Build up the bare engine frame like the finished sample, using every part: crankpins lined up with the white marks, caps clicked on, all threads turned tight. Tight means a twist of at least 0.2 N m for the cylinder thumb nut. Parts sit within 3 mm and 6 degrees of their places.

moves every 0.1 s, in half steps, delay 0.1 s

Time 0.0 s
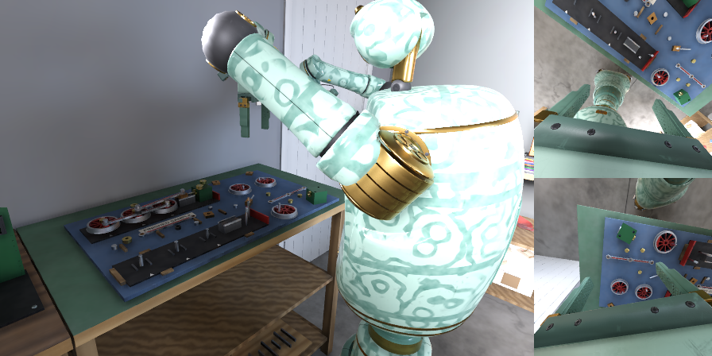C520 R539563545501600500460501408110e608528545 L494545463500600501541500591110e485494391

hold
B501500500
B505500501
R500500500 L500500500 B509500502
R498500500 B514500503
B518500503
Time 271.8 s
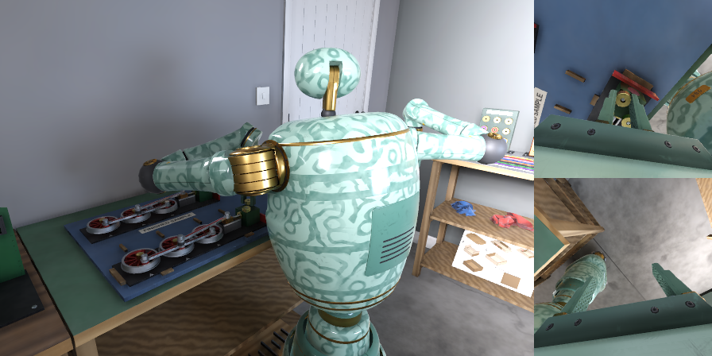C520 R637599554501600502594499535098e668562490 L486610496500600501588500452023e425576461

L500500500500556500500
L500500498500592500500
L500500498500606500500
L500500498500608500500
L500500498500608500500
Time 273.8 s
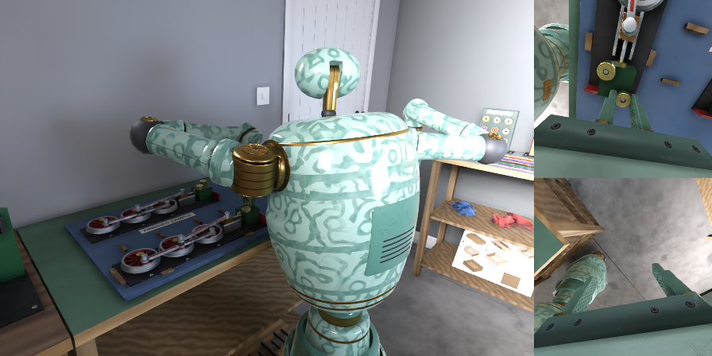C520 R637599554501600502594499535098e668562490 L486611496500600501437499578023e423547460

L497500497500608500500
L497500497500608500500
L498498499500608500500
L498498499500608500500
L498498499500610500500
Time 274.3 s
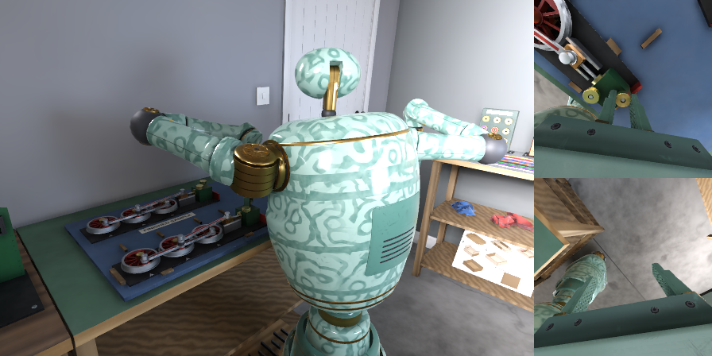C520 R637599554501600502594499535098e668562490 L486611496500600501530499596023e424541460

L498498499500608500500
L498498499502606500500
L498498499502606500500
L498498499502608500500
L498498499500610500500
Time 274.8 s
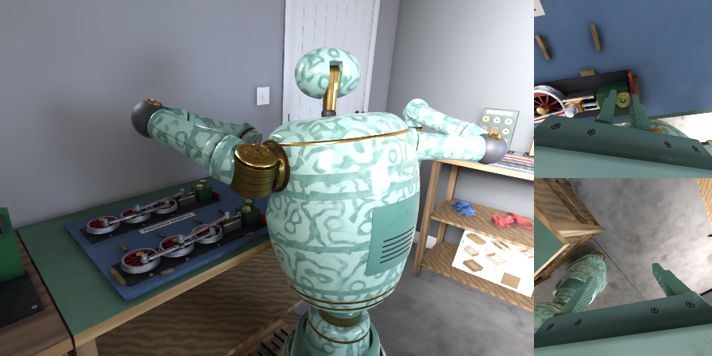C520 R637599554501600502594499535098e668562490 L486611496501600501596499528023e426536459

L498498499500608500500
L498498499502592500500
L498498499502550500500
hold
hold
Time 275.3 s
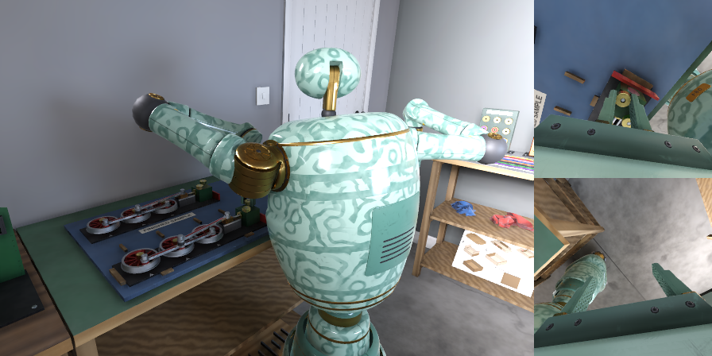C520 R637599554501600502594499535098e668562490 L486611496501600501586500449023e427533459

L500500498500500500500
hold
hold
hold
L500500498500500500500
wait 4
L500500498500500500512
hold
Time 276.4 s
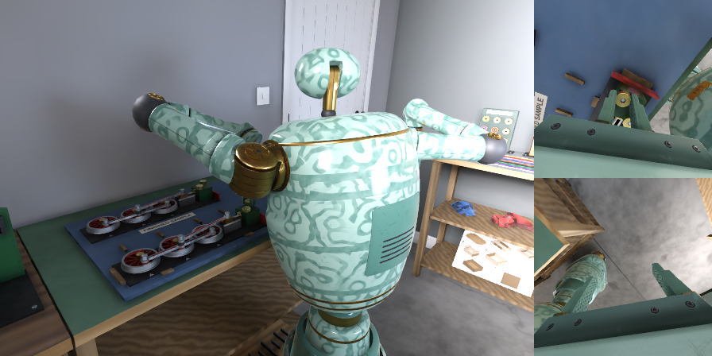C520 R637599554501600502594499535098e668562490 L486611496501600501585500447026e427533459

hold
hold
L500498500500478500500
L500498500500438500500
L500498500500406502500
L500500500498394500500
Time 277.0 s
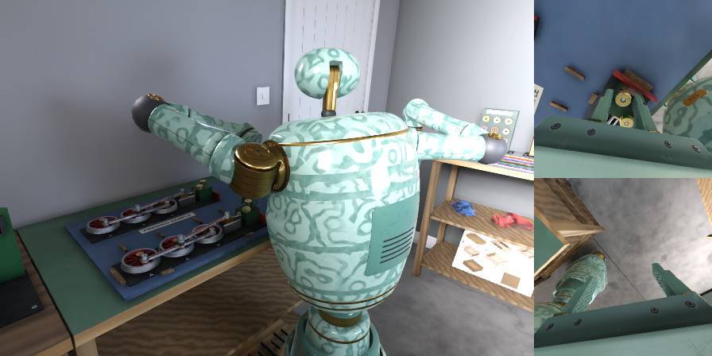C520 R637599554501600502594499535098e668562490 L486611496501600501594500465035e427534459

L500500500500392500500
L500500500500390500500
L500498498500392500500
L500500498500394500500
L500500500500394500500
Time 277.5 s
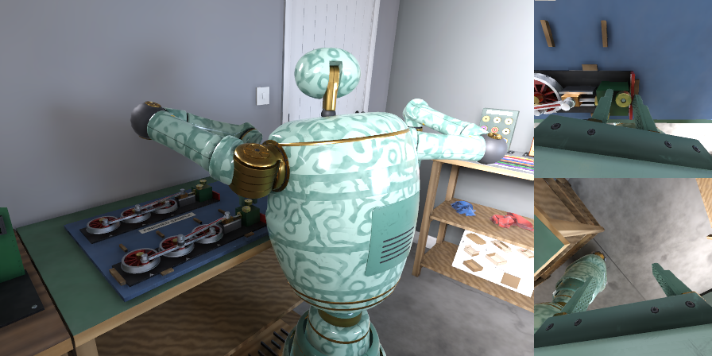C520 R637599554501600502594499535098e668562490 L486611496500600501580499559035e425538459

L500500500500394500500
L500498500500392500500
L501500498500392500500
L502500500500392500500
L500500500500392500500
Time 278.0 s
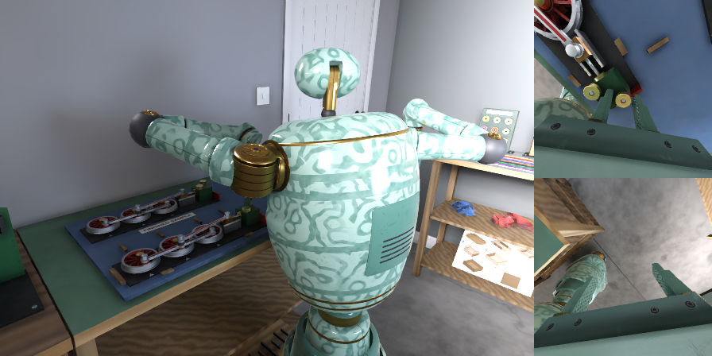C520 R637599554501600502594499535098e668562490 L486611496500600501495499600035e424544459

L500500500500392500500
L500500500500394500500
L500500498500392500500
L500500498500392500500
L500500500500392500500
